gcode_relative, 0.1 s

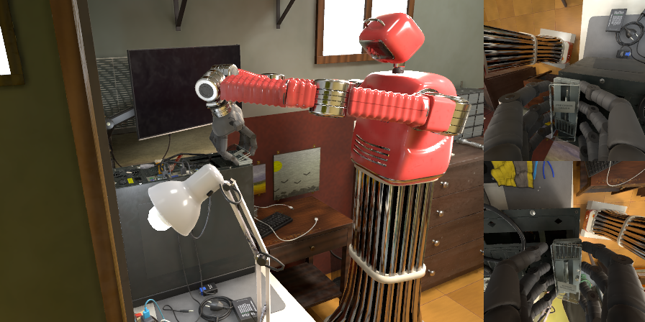R 599 -31 415, -4 4 -100, -99 -16 4, 50, tips 19 -33 147, 18 33 147, -18 33 146, -18 -32 146. L 583 40 417, -36 -9 -93, 91 16 -37, 40, tips 19 28 146, 18 -27 146, -18 -27 146, -18 28 147. Camera 841 1113 758, -22 -92 -31, -97 24 -3

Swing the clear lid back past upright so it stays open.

T1 G91 G1 X0.0 Y0.0 Z0.0 A0.0 B0.0 C0.0 S49.3
T2 G91 G1 X0.0 Y0.0 Z0.0 A0.0 B0.0 C0.0 S41.0
T2 M100 (index) 0.0 -2.2 0.1
T2 M100 (middle) 0.0 -2.1 0.1
T2 M100 (ring) 0.0 2.2 0.2
